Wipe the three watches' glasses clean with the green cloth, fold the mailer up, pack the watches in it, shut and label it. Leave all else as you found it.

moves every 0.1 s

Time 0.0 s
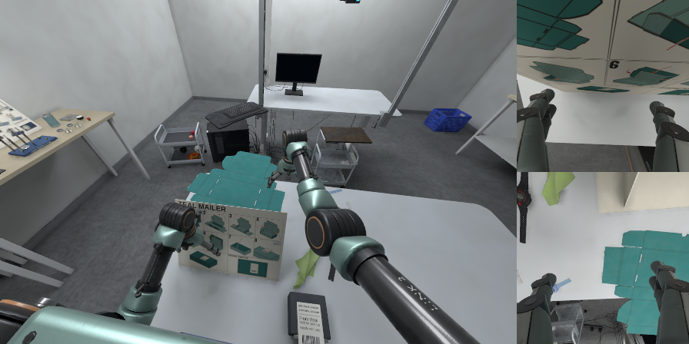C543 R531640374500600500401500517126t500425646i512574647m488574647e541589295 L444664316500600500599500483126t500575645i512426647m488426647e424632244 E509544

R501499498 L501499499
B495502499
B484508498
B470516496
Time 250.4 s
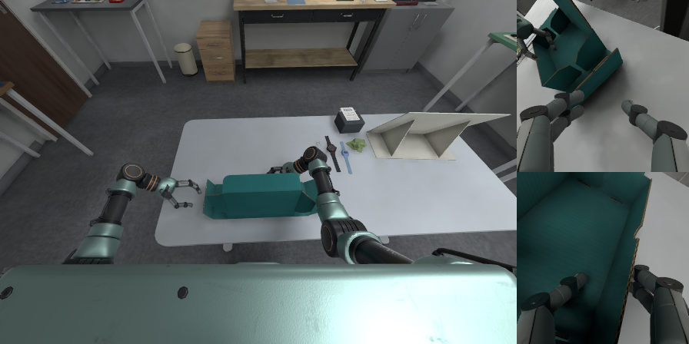C556 R518678351435576495460472587043t500470645i512531647m488531647e557621276 L432668328570571495445550433047t500533646i512469647m488468647e399617253 E500557

L506491507508513510500t500496499i500503499m500503499
L506491507509513510500t500485495i500512497m500512497
L505492506509512510500t500496499i500503500m500503500
L506492506509513510500t500487496i500510498m500510498
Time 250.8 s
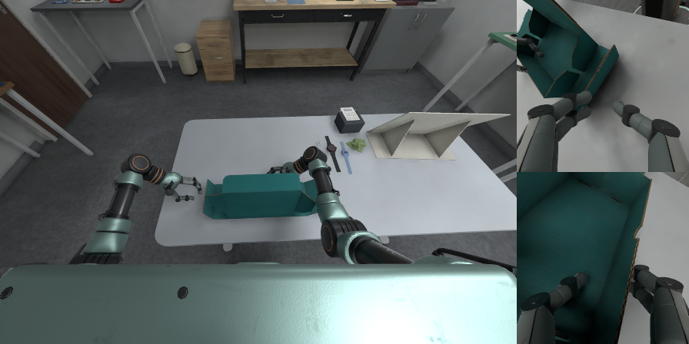C556 R518678351435576494460472588043t500470645i512531647m488531647e557621276 L434664331558581494428548451029t500522643i512477645m488477645e402619255 E500557

L506492507508513510500t500504502i500498501m500498501
L506492507508513510500m500498501
L505492506508513510500
L506492506509513510500i500498501m500498501
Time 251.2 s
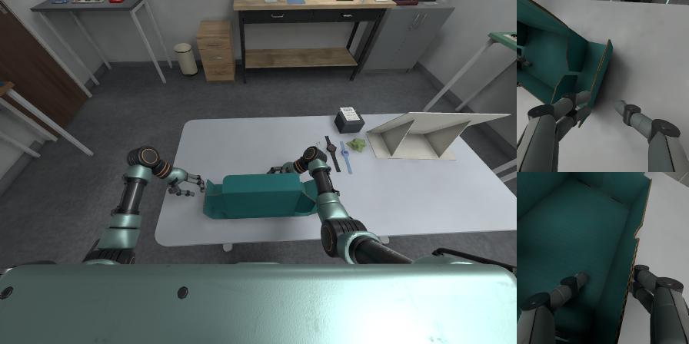C556 R518678351435575494460472588043t500470645i512531647m488531647e557621276 L436661333545589494414541471033t500525645i512476646m488476646e408621258 E500557

L506492507509513510500
L506492506508512510500
Rt500487503 L506494506508512510500
L509500505507511508500
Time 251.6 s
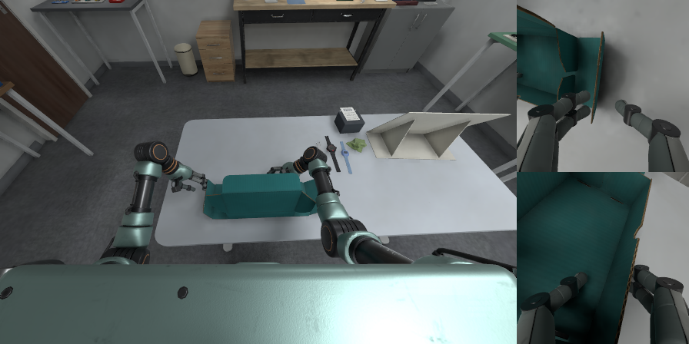C556 R518678351435575494460472588043t500470645i512531647m488531647e557621276 L438659336531595499405531492034t500526645i512475647m488475647e415624260 E500557

Ri500495499 L512506504505508506500
L514514502
L514522501501501501500
L512526501
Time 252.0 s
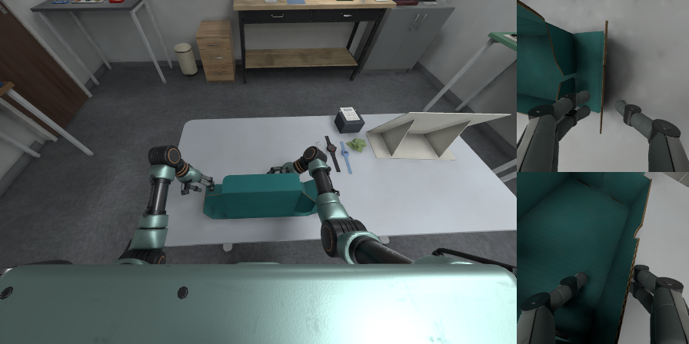C556 R518678351435575494460472588043t500470645i512531647m488531647e557621276 L444665336528596501404528498034t500526645i512475647m488475647e425626259 E500557

Rt500488503 L508524501
L504516501
hold
hold
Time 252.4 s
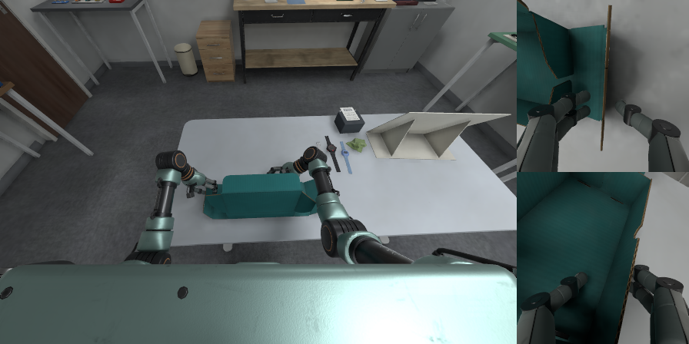C556 R518678351435575494460472588043t500470645i512531647m488531647e557621276 L446670336528596501404528498034t500526645i512475647m488475647e428627258 E500557

Lt500497500i500504500m500504500
Lt500496500i500505500m500505500
Li500505500m500505500
Lt500496500i500505500m500505500
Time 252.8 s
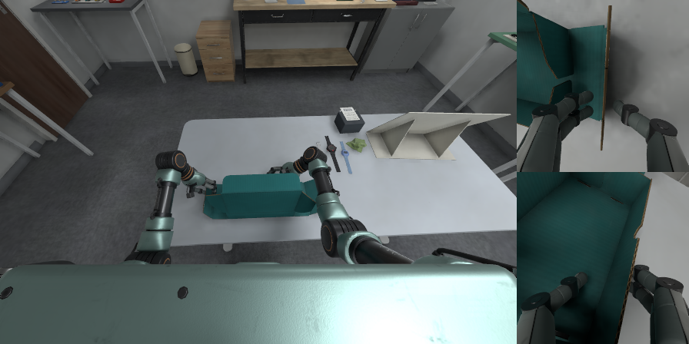C556 R518678351435575494460472588043t500470645i512531647m488531647e557621276 L446670336528596501404528498025t500522645i512480647m488480647e428627258 E500557

Lt500496500i500505500m500505500
Lt500496500i500505500m500505500
Lt500496501i500505500m500505500
Lt500496501i500505500m500505500
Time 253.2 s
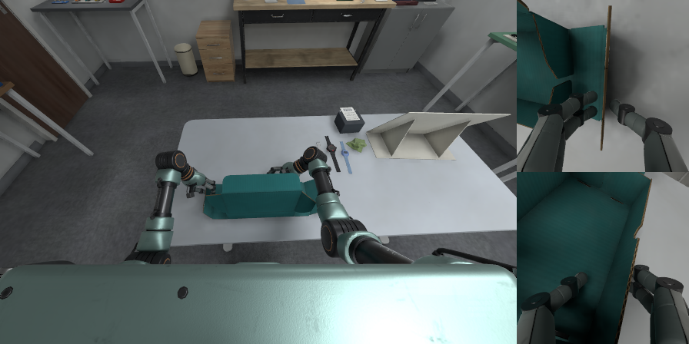C556 R518678351435575494460472588043t500470645i512531647m488531647e557621276 L446670336528596501404528498015t500517646i512485647m488486647e428627258 E500557

Lt500496500i500505500m500505500
Rt500487503i500494500 Lt500494500i500505500m500505500
Lt500494500i500505500m500505500
Lt500495500i500505500m500505500
